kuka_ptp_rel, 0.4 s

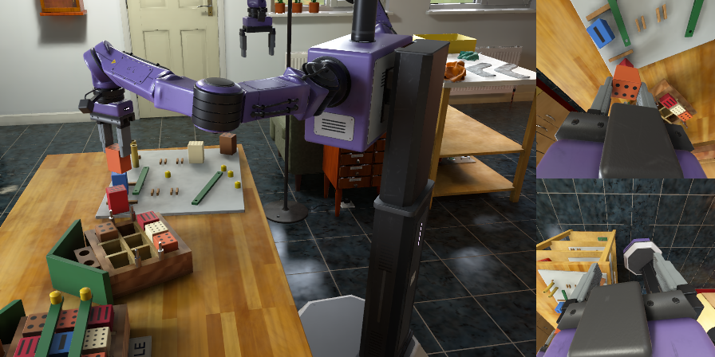R joints 144 36 41 88 100 101 -142, 529 -244 278, 0 0 -100, -62 -79 0, 94. L joints 121 82 66 94 -46 -118 -36, 465 497 169, 1 0 -100, -100 -5 -1, 44. Torso joints 739. Base. Camera -406 1239 596, 47 -78 -42, -86 -52 0

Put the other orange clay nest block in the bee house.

L: PTP_REL {A1 3.52, A2 13.64, A3 2.60, A4 3.91, A5 0.21, A6 -10.92, A7 -16.64}
L: GRIP(39.8)
